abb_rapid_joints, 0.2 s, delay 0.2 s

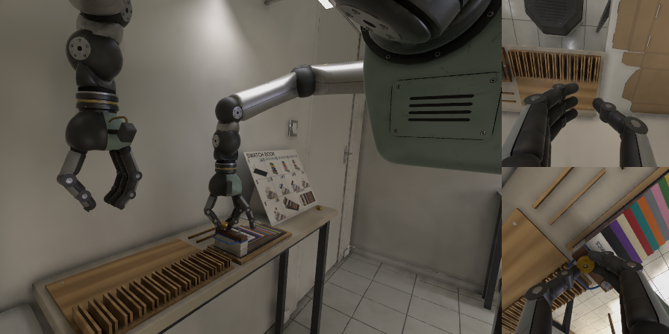R joints 94 4 -115 86 -65 7 -64, 509 15 904, -1 0 -100, -56 -83 0, 15, tips 0 -16 144, 23 13 145, 0 16 146, -23 78 145. L joints 123 55 -128 112 -74 13 53, 484 334 1040, -1 0 -100, -1 100 0, 21, tips 0 20 144, 23 -19 147, 0 -19 147, -23 -18 146. Torso joints 802. Base. Camera 28 496 1166, 63 -77 -14, -77 -64 5
T_ROB_R: MoveAbsJ [94.5,4.2,-115.5,85.7,-65.0,6.5,-64.3], vmax, fine, tool0;
T_ROB_R: g_MoveTo 14.7;
T_ROB_R: Set_thumb [0.0,-16.1,143.6];
T_ROB_R: Set_index [23.0,12.8,145.1];
T_ROB_R: Set_middle [0.0,16.3,146.3];
T_ROB_R: Set_ring [-23.0,77.8,144.7];
T_ROB_L: MoveAbsJ [122.9,55.1,-127.9,111.7,-74.1,13.4,53.1], vmax, fine, tool0;
T_ROB_L: g_MoveTo 21.4;
T_ROB_L: Set_thumb [0.0,20.2,144.4];
T_ROB_L: Set_index [23.0,-19.2,146.6];
T_ROB_L: Set_middle [0.0,-19.0,146.6];
T_ROB_L: Set_ring [-23.0,-18.5,146.2];
Set_torso [801.7];
Set_base [0.0,0.0,0.0];

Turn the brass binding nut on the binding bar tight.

T_ROB_R: MoveAbsJ [91.9,4.7,-111.6,84.1,-68.7,4.0,-43.9], vmax, fine, tool0;
T_ROB_R: g_MoveTo 0.2;
T_ROB_R: Set_thumb [0.0,3.0,134.6];
T_ROB_R: Set_index [23.0,0.8,140.0];
T_ROB_R: Set_middle [0.0,-3.2,137.9];
T_ROB_R: Set_ring [-23.0,77.4,144.9];
T_ROB_L: g_MoveTo 21.6;
T_ROB_L: Set_thumb [0.0,20.3,144.3];
T_ROB_L: Set_index [23.0,-19.3,146.5];
T_ROB_L: Set_ring [-23.0,-18.1,146.1];
